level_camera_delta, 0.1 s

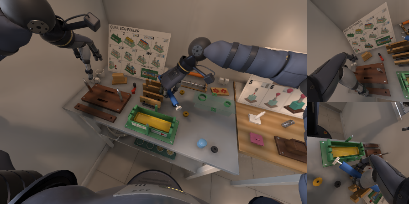R 79 402 362, 9 97 23, -92 17 -36, 18, tips 15 30 124, 24 64 125, 6 64 125, -10 42 56, -22 41 51. L -223 260 373, 0 100 0, 6 0 -100, 96, tips 15 12 123, 24 -105 124, 6 -106 125, -10 -40 66, -21 -39 60. Base. Head 6 52. Camera 543, 0 79 61, 100 0 0

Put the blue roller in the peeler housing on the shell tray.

R485497476498474495485t501520494i499491497m500489495r500500500l500500500 L500500500t500500500i500500500m500500500r500500500l500500500 B500500500
